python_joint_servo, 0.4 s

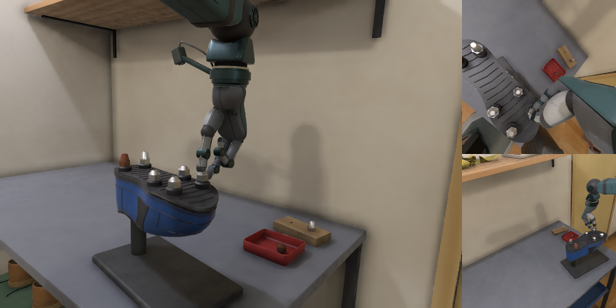R joints -33 18 80 82 11, 440 271 213, -56 -23 -80, 74 30 -61, 0, tips 16 36 124, 16 58 125, 7 43 70. Torso joints 468. Base. Camera 209 -186 328, 51 84 -17, 86 -51 4
arm.servo_j([-0.574, 0.316, 1.400, 1.430, 0.184])
arm.gripper.move(0.000)
arm.move_thumb(0.016, 0.036, 0.124)
arm.move_index(0.016, 0.058, 0.125)
arm.move_middle(0.007, 0.043, 0.070)
torso.move(0.468)
base.move(0.000, 0.000, 0.000)

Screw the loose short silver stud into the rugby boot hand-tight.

arm.servo_j([-0.528, 0.210, 1.546, 1.388, 1.049])
arm.move_thumb(0.016, 0.040, 0.123)
arm.move_index(0.017, 0.054, 0.124)
